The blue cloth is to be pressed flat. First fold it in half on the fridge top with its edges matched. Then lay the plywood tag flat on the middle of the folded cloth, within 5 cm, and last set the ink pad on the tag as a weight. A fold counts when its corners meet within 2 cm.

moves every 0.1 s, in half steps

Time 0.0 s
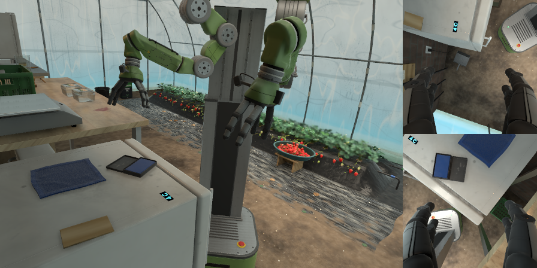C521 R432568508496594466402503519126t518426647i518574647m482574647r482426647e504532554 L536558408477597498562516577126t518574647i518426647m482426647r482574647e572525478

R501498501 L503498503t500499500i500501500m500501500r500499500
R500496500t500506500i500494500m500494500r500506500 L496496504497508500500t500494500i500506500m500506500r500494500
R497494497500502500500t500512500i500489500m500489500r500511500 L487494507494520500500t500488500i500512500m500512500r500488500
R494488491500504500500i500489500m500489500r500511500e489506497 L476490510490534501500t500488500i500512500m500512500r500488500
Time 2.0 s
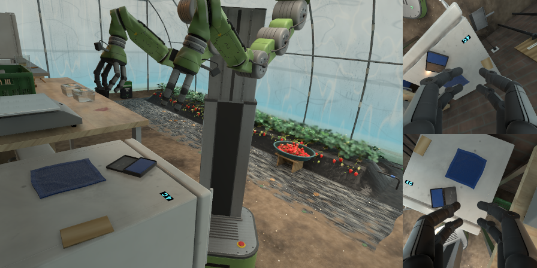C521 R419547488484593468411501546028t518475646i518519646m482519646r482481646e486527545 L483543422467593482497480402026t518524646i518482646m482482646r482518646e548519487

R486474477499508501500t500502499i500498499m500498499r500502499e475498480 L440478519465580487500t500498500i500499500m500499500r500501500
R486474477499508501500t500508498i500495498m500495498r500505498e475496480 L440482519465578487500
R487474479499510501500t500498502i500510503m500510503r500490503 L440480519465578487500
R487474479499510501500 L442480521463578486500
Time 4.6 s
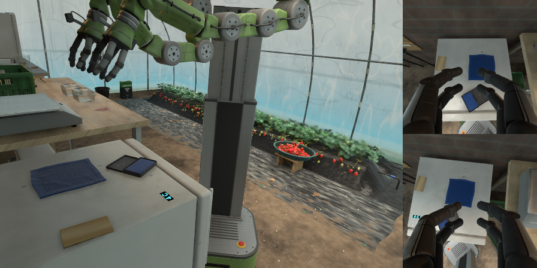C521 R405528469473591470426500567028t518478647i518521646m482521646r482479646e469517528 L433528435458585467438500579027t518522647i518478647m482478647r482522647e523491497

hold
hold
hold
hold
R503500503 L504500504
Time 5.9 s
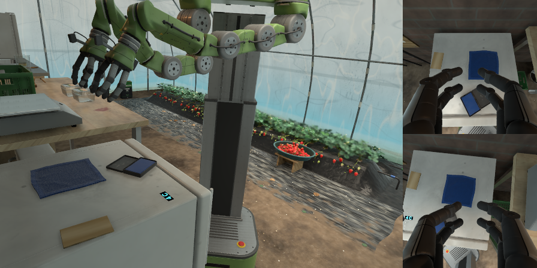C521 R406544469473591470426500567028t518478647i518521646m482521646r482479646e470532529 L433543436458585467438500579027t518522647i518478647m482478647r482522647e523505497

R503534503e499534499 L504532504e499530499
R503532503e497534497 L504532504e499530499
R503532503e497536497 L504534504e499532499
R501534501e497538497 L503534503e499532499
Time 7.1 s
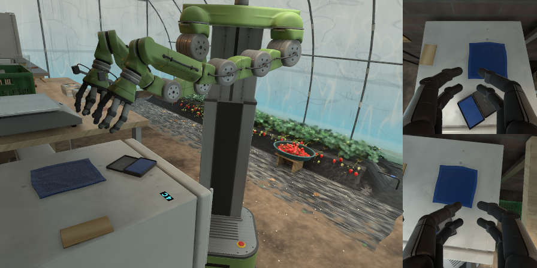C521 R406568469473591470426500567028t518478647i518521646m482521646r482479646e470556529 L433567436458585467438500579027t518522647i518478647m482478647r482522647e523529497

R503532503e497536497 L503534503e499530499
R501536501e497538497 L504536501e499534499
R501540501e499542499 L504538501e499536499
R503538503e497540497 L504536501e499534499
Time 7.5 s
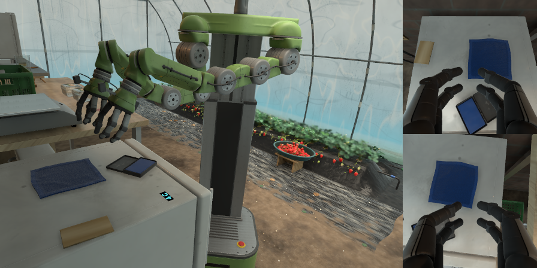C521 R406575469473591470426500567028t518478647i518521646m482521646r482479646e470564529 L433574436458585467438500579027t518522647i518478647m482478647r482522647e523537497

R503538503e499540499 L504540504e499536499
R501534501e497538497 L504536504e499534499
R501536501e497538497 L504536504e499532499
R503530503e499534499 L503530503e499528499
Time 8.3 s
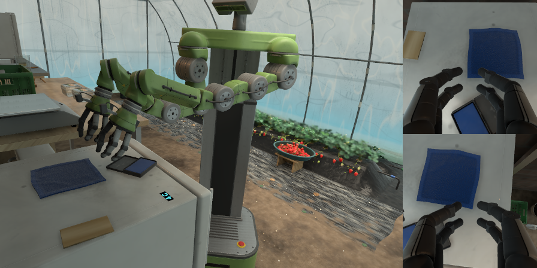C521 R406590469473591470426500567028t518478647i518521646m482521646r482479646e470579528 L433590436458585467438500579027t518522647i518478647m482478647r482522647e523553497

R501510501 L504510501e499512499
R503502503
L504498504
hold
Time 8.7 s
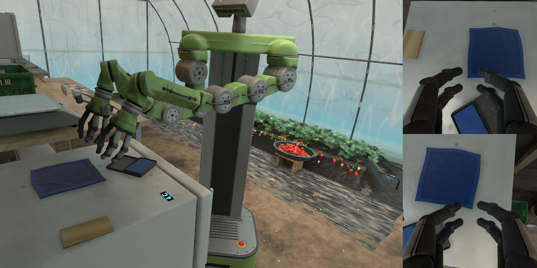C521 R406591469473591470426500567028t518478647i518521646m482521646r482479646e469581528 L433591436458585467438500579027t518522647i518478647m482478647r482522647e523555497

hold
hold
R499514487499500501500 L491514503497500506500
R494528475 L480528503493502510500
R490542465496502501500 L472544503490502513500
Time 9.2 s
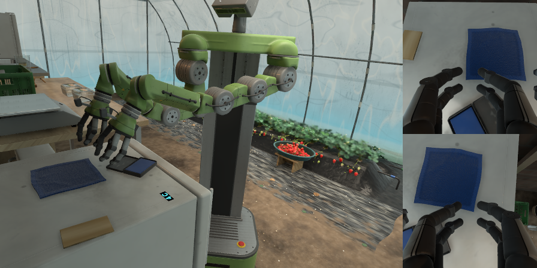C521 R405595466472591470426500567028t518478647i518521646m482521646r482479646e469583527 L431594436455583466439500579027t518522647i518478647m482478647r482522647e523557498

R490548462494502503500 L470548501487502515500
R495550472497502503500 L477550503490502513500
R499542484 L489542503494502508500
R503534494 L497534503
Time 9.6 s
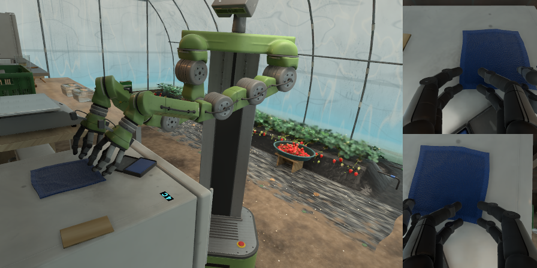C521 R403605460471590468427500568028t518478647i518521646m482521646r482479646e469588525 L425604435449576461440500580027t518522647i518478647m482478647r482522647e524563500

R503526500499500501500 L501528504499500501500
R501514501 L503514503
hold
R501506501 L504506501500500500500
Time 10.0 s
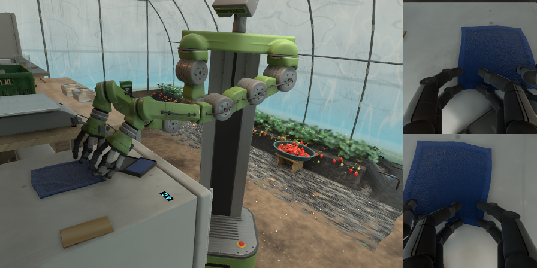C521 R403608459470590468427500568028t518478647i518521646m482521646r482479646e470590526 L425607436448576460440500580027t518522647i518478647m482478646r482521646e524564500

Rm500501501 L504506501
Rr500499501
Rt500503500i500498501m500499501r500502501 Lt500497500i500503500m500502500r500498500
Rt500506499i500496500m500496500r500504500 L503506503t500495500i500505500m500504500r500496500
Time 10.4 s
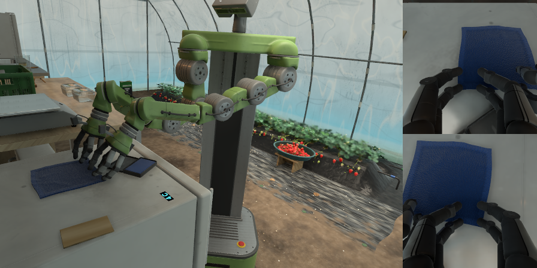C521 R403608459470590468427500568026t518479647i518521647m482521646r482479647e470590526 L425607436448575460440500580025t518520647i518479647m482479646r482521646e524564500

R503506500t500506500i500495500r500505500 L501506504t500495500
R504506499t500505500i500494500m500495500r500505500 L500506506t500495500i500505500m500504500r500496500
R506506497t500504500i500495500m500496500r500505500 L500508506t500495500i500505500m500504500r500496500
R507506496t500505500i500495500m500496500r500505500 L499508507t500495500i500505500m500504500r500496500
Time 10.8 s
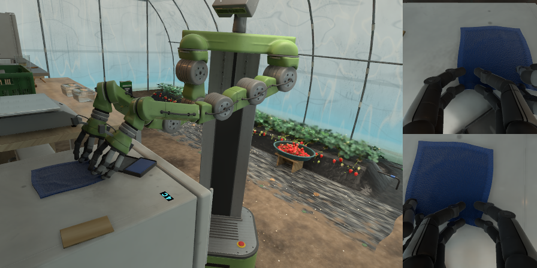C521 R404608459470590468427500568013t518486647i518515647m482517646r482483647e470590526 L424607436448575460440500580013t518514647i518485647m482483646r482517646e523563501

R507508496t500505500i500494500m500496500r500505500 L500508508t500495500i500505500m500504500r500496500
R506508497t500505500i500495500m500496501r500505500 L500508508t500495500i500505500m500504501r500496501
R506506497t500505500i500495500r500504500 L500508508t500495500i500505500m500504501r500497501
R506508497t500505500i500494500m500496501r500504500 Lt500495500i500505500m500504501r500496501
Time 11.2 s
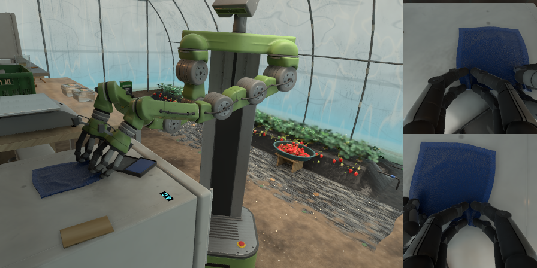C521 R405608458470590468427500568001t518492647i518509647m482513647r482488646e470590526 L423607438448575460440500580001t518508647i518491647m482487647r482512646e523563501

R504508499t500505500i500494500m500495500r500505500 L501508504t500495500i500505500m500505500r500496500
Rt500505500i500494500m500495500 Lt500495500i500505500m500506500r500495500
R503508500t500506500i500493499m500495500r500505500 Lt500494500i500506500m500506500r500495500
Rt500506499m500495500r500506500 L503510503i500507499m500506499r500495500
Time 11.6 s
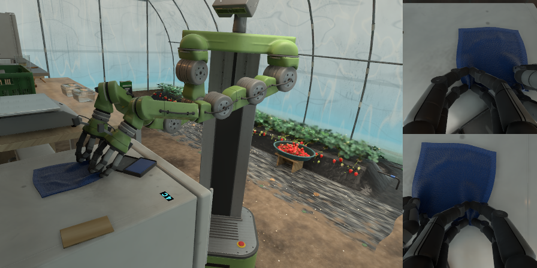C521 R405608458470590468427500568000t518495648i518507649m482510647r482490647e470590525 L423607438447575460440500580000t518505648i518492649m482490648r482510647e523563501

R501506501m500499500 L503508503i500508498m500507499r500494499
R501494501t500507496i500490495m500493497r500507497 L504496504501500499500t500495497i500507497m500504498r500496498
R503480503499500501500t500515492i500478488m500482491r500518490 L504482504503500497500t500488494i500516492m500514494r500487494
R504464504t500523486i500466479m500469482r500529482 L506466503503500497500t500480489i500528484m500526486r500475486
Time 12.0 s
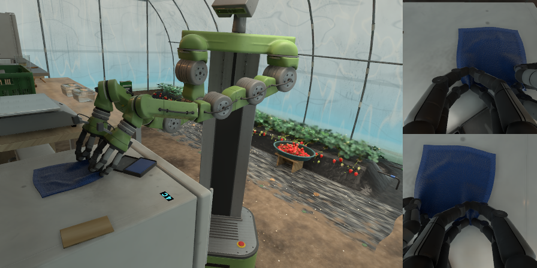C521 R405606457470590468427500568000t518496647i518506648m482509647r482492647e470589525 L423605438449577461440500580000t518504648i518493648m482492647r482509647e523562501

R507454507t500528482i500460471m500463475r500536475 L507452504503500497500t500472482i500539473m500536476r500464476
R508456506499500501500i500460472m500463476 L510456507501500496500t500471482i500540472m500537475r500462475
R507466504r500536476 L508464506501500496500t500472482m500537475
R503482503 L504480504r500463475
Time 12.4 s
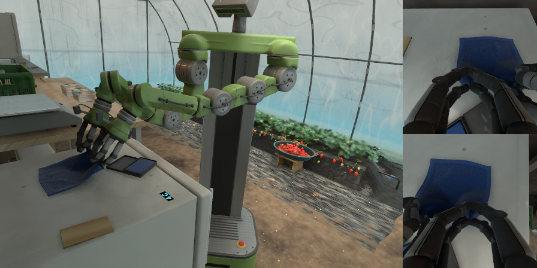C521 R406598458469589467427500568000t518497647i518506648m482509647r482492647e470586525 L424597439450578462440500580000t518502647i518493648m482492647r482508647e522559501

R501492501
hold
hold
hold
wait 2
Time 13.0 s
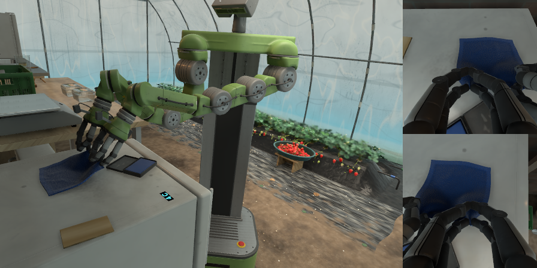C521 R406597458469589467427500568000t518497647i518506648m482509647r482492647e470585525 L424597439451579463440500580000t518502647i518493648m482492647r482509647e521558501

hold
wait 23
R506474500496498501500e493496493 L507472501500498500500
R507446499494498503500 L510446499
R510418496494496506500 L514416497499496501500
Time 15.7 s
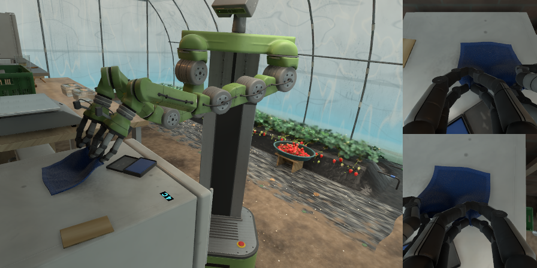C521 R407592458469588465426501567000t518497647i518506648m482509647r482492647e469584524 L424592438451579462439500579000t518502647i518493648m482492647r482509647e521556500

R513402493494494506500 L518402496499494501500
R516390493493494507500 L518390496499494501500
R520390492491494506500e485452479 L523392494500492500500
R535402487491488506500e490460479 L542404495501488499500e497464494
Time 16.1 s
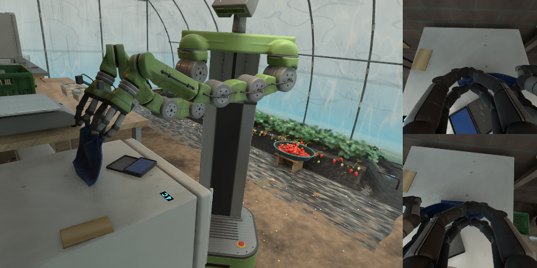C521 R410571456466585459423500564000t518497647i518506648m482509647r482492647e467573521 L428570437452578459435500576000t518502647i518493648m482492647r482508647e520549499

R551424483493480504500e502470484 L564426496501482499500e504502493
R569456479496474501500e513486493 L586458496501476499500e511538494
R581482476499472501500e521498499 L598484496503470497500e518552496
R586496476499472501500 L602498498504470496500
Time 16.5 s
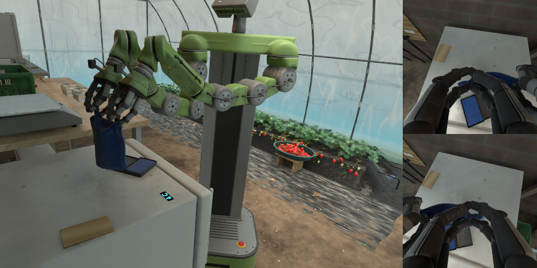C521 R423560451472583451414500550000t518497647i518506648m482508646r482492647e470569519 L444560435459579453424499565000t518502647i518493648m482492647r482508647e523555498

R585498478497470500500e521514496 L599500498503470497500e510524496
R579498478497472500500e518516493 L593500498503472497500
R576498478497474500500e520512494 L589502499500472497500
R576500478497474500500 L588504501500474497500
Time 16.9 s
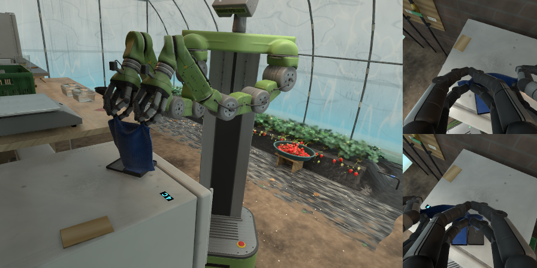C521 R440560445482581445405500532000t518497647i518506648m482508646r482492647e475571518 L464560434470580447412499548000t518502647i518493648m482492647r482508647e528564498

R574498481496474501500 L583502499500474497500
R565498483496478501500 L572502499500478497500
R550498488497484500500 L557500500501482499500
R528498495499490499500 L533500502
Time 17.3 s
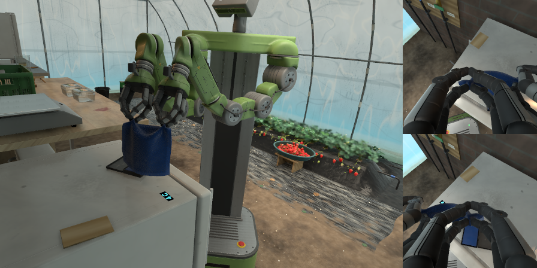C521 R453560441490580441401500517000t518497647i518506648m482508646r482492647e479573518 L479560434479580443406499534000t518502647i518493648m482492647r482508646e533568499

R510498499 L511500500500496497500
hold
hold
hold
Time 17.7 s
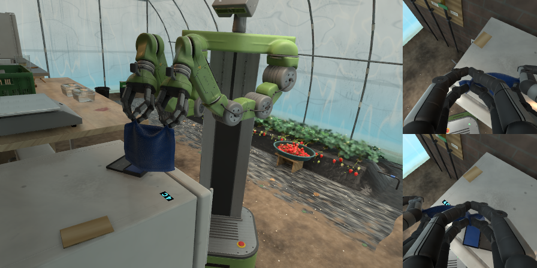C521 R454560440491580441401501515000t518497647i518506648m482508646r482492647e479573518 L480560433481580443405500533000t518502647i518493648m482492647r482508646e533568499

hold
R503498503
hold
hold
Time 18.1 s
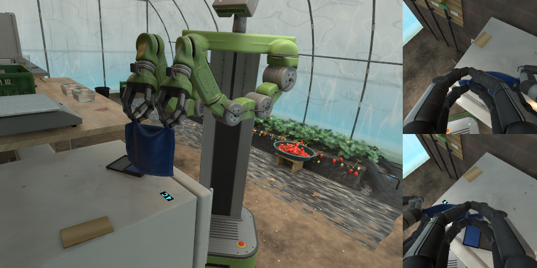C521 R455560441491580441401501515000t518497647i518506648m482508646r482492647e479573518 L480560433481580443405500533000t518502647i518493648m482492647r482508646e533568499

L503498503
hold
hold
hold
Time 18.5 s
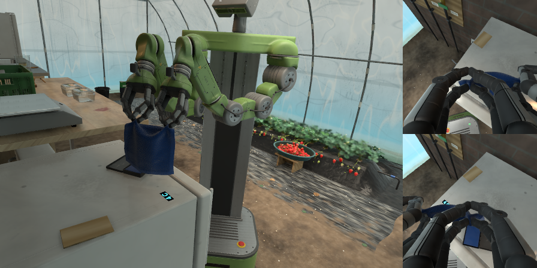C521 R454560441491580441401501515000t518497647i518506648m482508646r482492647e479573518 L480560433481580443405500533000t518502647i518493648m482492647r482508646e533568499

hold
hold
hold
hold
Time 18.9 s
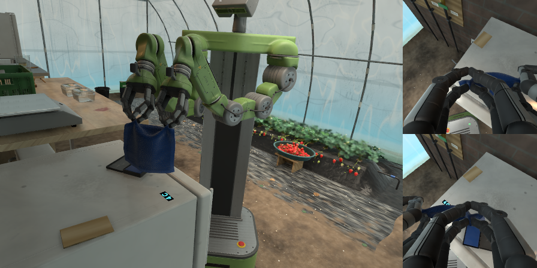C521 R454560441491580441401501515000t518497647i518506648m482508646r482492647e479573518 L480560433481580443405500533000t518502647i518493648m482492647r482508646e533568499

hold
hold
hold
hold
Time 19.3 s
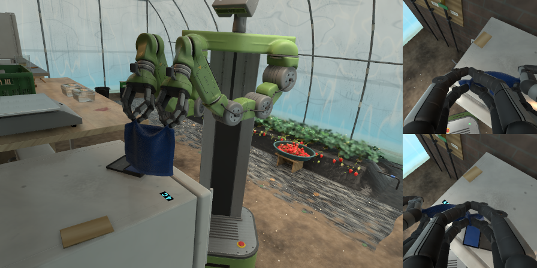C521 R454560441491580441401501515000t518497647i518506648m482508646r482492647e479573518 L480560433481580443405500533000t518502647i518493648m482492647r482508646e533568499

hold
hold
hold
hold
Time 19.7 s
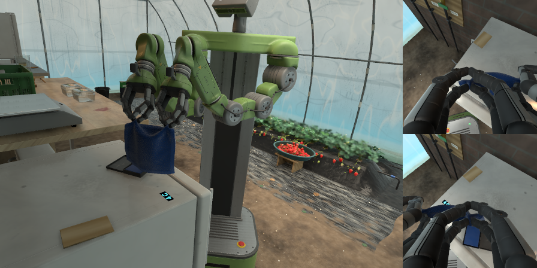C521 R454560441491580441401501515000t518497647i518506648m482508646r482492647e479573518 L480560433481580443405500533000t518502647i518493648m482492647r482508646e533568499

hold
hold
hold
hold
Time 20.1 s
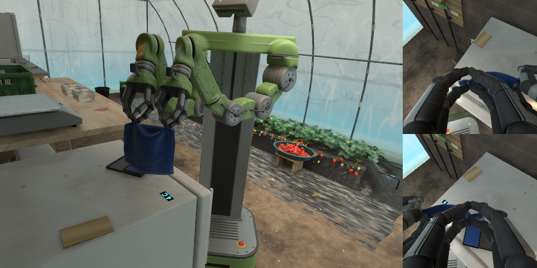C521 R454560441491580441401501515000t518497647i518506648m482508646r482492647e479573518 L480560433481580443405500533000t518502647i518493648m482492647r482508646e533568499

hold
hold
hold
hold
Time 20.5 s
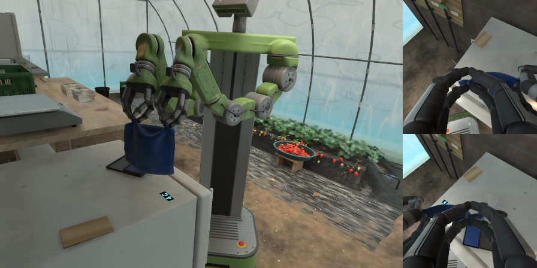C521 R454560441491580441401501515000t518497647i518506648m482508646r482492647e479573518 L480560433481580443405500533000t518502647i518493648m482492647r482508646e533568499

hold
hold
hold
hold
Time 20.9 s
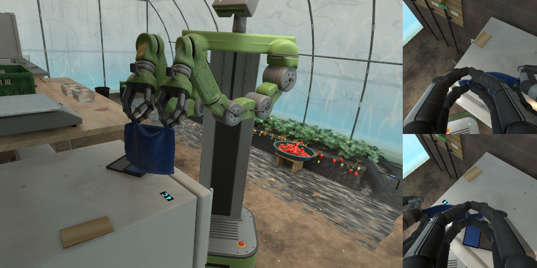C521 R454560441491580441401501515000t518497647i518506648m482508646r482492647e479573518 L480560433481580443405500533000t518502647i518493648m482492647r482508646e533568499

hold
hold
hold
hold
